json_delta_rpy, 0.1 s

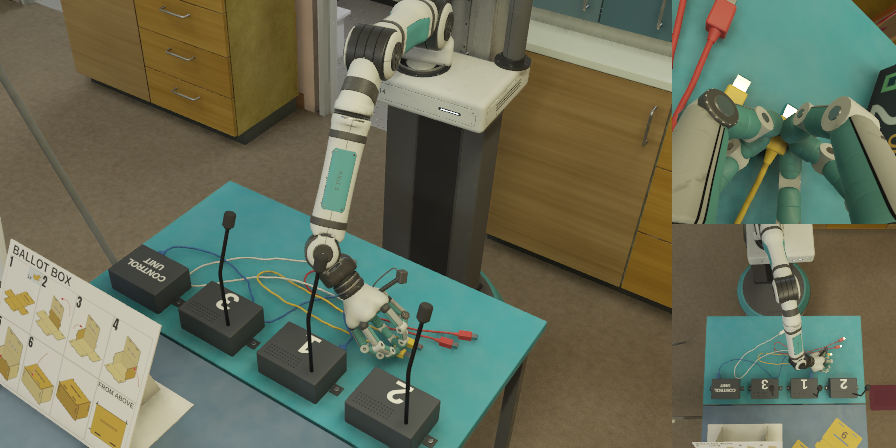R 662 285 809, 1 72 -69, 95 -23 -23, 12, tips 0 -14 141, 8 -3 138, 7 9 139, -5 16 141, -14 -10 142. Base. Camera 1689 801 2053, -65 -42 -63, -54 84 -1

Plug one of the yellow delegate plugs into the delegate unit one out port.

{"arm": {"grip": 0.00, "thumb": {"thumb_x": 0.0, "thumb_y": -4.4, "thumb_z": 3.3}, "index": {"index_x": 4.9, "index_y": -1.3, "index_z": 4.7}, "middle": {"middle_x": 3.3, "middle_y": 5.1, "middle_z": 4.8}, "ring": {"ring_x": -3.4, "ring_y": 4.5, "ring_z": 4.6}, "little": {"little_x": -5.2, "little_y": -1.5, "little_z": 3.8}}}
